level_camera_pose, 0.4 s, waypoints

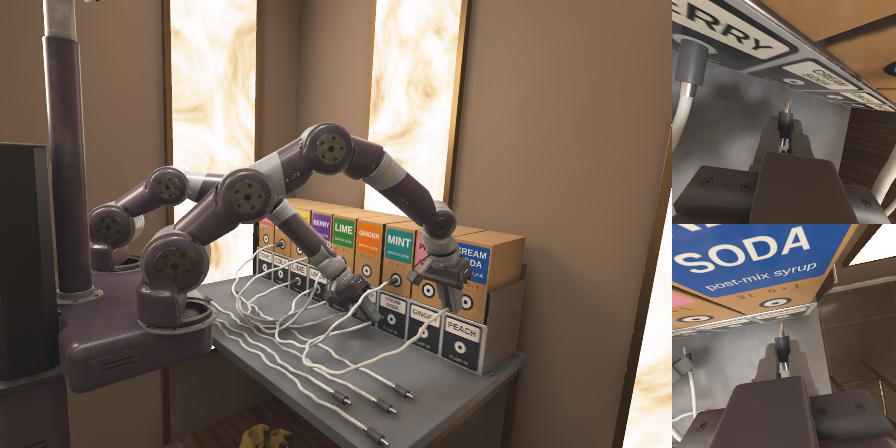R 280 313 852, 31 91 29, 69 0 -73, 16. L 122 423 1014, 66 75 -10, 57 -58 -59, 16. Base. Camera 488, 1 16 99, 100 -5 0
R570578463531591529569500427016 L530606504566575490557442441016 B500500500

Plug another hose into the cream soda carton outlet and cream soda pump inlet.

R570579463531591529569500427000 L533607502567574490556442441000
